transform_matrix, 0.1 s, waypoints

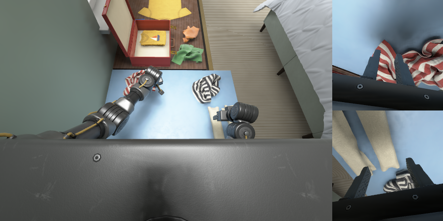R 369 -301 932, 26 0 -96, 0 100 0, 69. L 617 88 855, 28 11 -95, -38 93 0, 28. Base. Head 0 66. Camera 109 0 1617, 41 0 -91, 0 -100 0
right matrix: -0.965 0.003 0.263 0.369 0.002 1.000 -0.001 -0.301 -0.263 0.000 -0.965 0.932; gripper: 0.069
left matrix: -0.883 -0.378 0.280 0.617 -0.360 0.926 0.114 0.088 -0.302 0.000 -0.953 0.855; gripper: 0.028
base: 0.000 0.000 0.000
head: -0.002 1.153

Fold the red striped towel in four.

right matrix: -0.965 0.003 0.263 0.370 0.003 1.000 0.000 -0.302 -0.263 0.001 -0.965 0.931
left matrix: -0.821 -0.472 0.323 0.642 -0.438 0.882 0.174 0.098 -0.367 0.001 -0.930 0.833
head: -0.016 1.152
